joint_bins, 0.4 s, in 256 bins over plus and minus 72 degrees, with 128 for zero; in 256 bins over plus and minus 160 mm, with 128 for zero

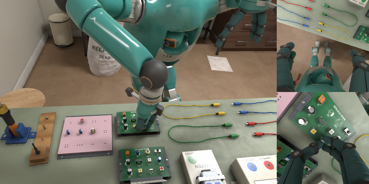R joints -40 137 56 97 -61 69 89, 476 -309 45, -11 5 -99, -55 83 10, 0, tips 0 -7 145, 12 8 146, -12 4 145. L joints 150 46 -82 89 -56 97 -12, 439 -2 297, 0 0 -100, 0 -100 0, 126, tips 0 75 145, 12 -74 147, -12 -74 147. Torso joints 363. Camera 815 -505 547, -67 32 -68, 37 93 7

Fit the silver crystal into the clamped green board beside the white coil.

127 128 128 128 128 127 127 0 128 128 128 128 128 128 128 128 128 128 128 128 128 128 128 128 255 128 128 128 128 128 128 128 128 128 128
